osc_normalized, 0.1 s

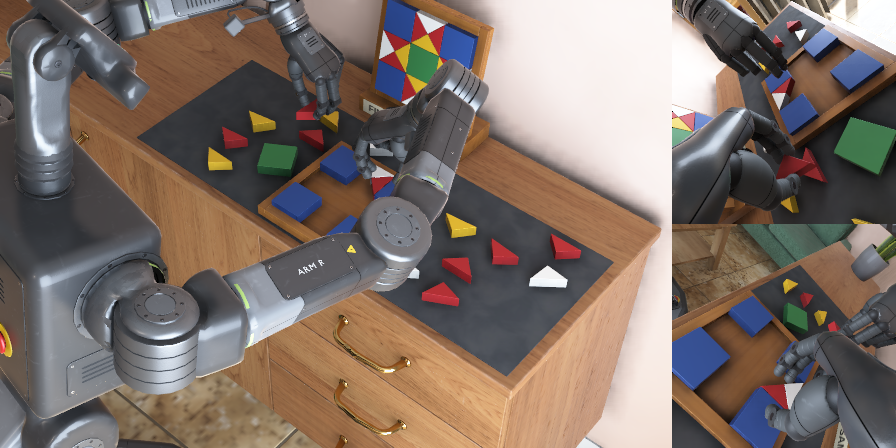R 596 3 72, 0 0 -100, -40 92 0, 33, tips 15 23 124, 24 71 125, 6 71 125, -10 40 64, -22 41 57. L 609 202 75, 0 1 -100, -15 99 0, 19, tips 15 -30 124, 24 -65 125, 7 -64 125, -10 -41 60, -22 -41 54. Camera -265 -960 1292, 43 54 -72, 78 -63 0

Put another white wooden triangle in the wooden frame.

[-0.048, -0.087, 0.001, 0.002, -0.002, 0.201, 0.31, 0.000, 0.000, 0.000, 0.000, 0.000, 0.000, 0.000, 0.000, 0.000, 0.000, 0.000, 0.000, 0.000, 0.000, 0.000, -0.019, -0.166, -0.002, -0.002, 0.006, 0.010, 0.92, 0.000, 0.000, 0.000, 0.000, 0.000, 0.000, 0.000, 0.007, -0.002, 0.000, 0.000, 0.000, 0.000, 0.000, 0.000]
